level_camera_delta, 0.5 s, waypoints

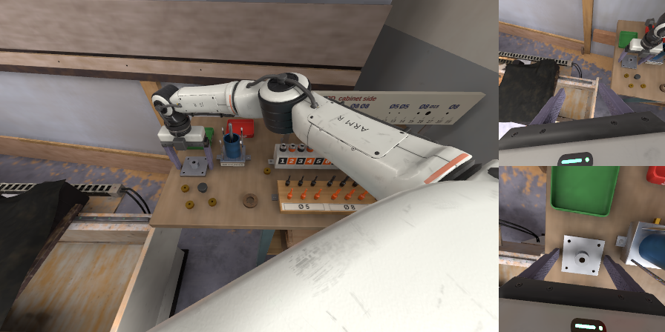R -204 476 401, 0 100 0, 100 0 -1, 112. L -447 165 125, -14 87 48, 96 -1 29, 85. Base. Head -26 50. Camera 490, 0 77 64, 100 0 0

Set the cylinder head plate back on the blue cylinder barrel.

R500500500499501500470 L499501500500500501500 B500500500
